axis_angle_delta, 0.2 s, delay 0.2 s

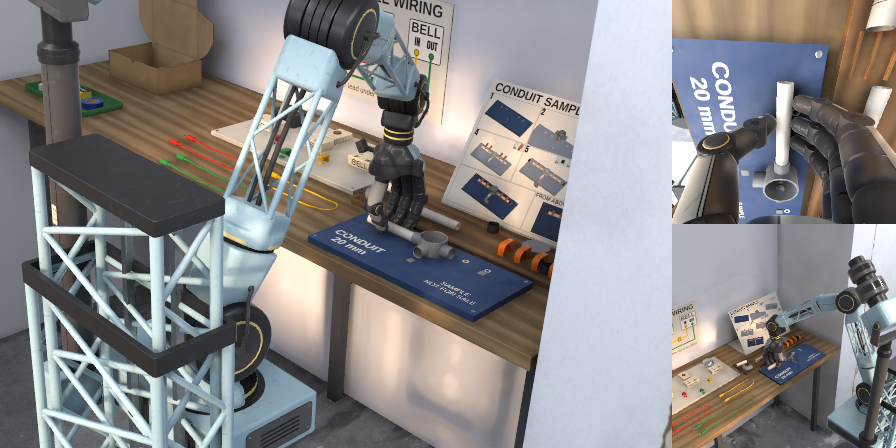R 647 157 41, 0 1 -100, 100 1 0, 18, tips 0 -22 176, 30 19 178, 0 20 178, -30 20 178. Base. Camera -760 -1023 896, 66 62 -43, 71 -71 5

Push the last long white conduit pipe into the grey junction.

position: 0.0 0.1 3.3; gripper: 3.1; thumb: 0.0 -0.7 0.0; index: 0.0 0.6 0.0; middle: 0.0 0.6 0.0; ring: 0.0 0.6 0.0
base: 0.0 0.0 0.0
